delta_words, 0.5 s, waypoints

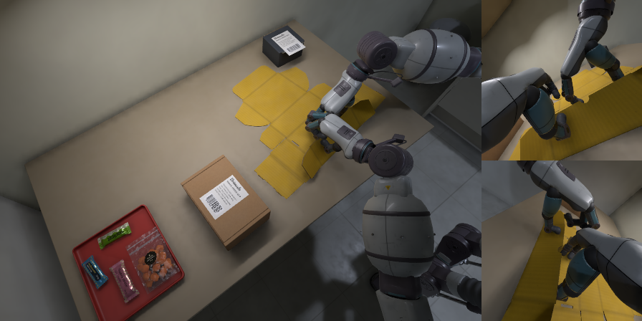R 264 754 524, -1 100 1, -84 0 -55, 85, tips 18 5 153, 29 110 154, 5 111 154. L 204 725 452, -34 87 35, 62 49 -61, 25, tips 22 -27 131, 25 -90 135, 9 -54 93. Base. Camera 776, -4 89 45, 100 4 0

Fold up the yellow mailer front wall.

R right 3 down 22 tipnear 1 tipright 1 close 2t504501501i501500500m501499501 L left 8 down 11 away 7 tipaway 0 open 1t503501503i500500500m500500501
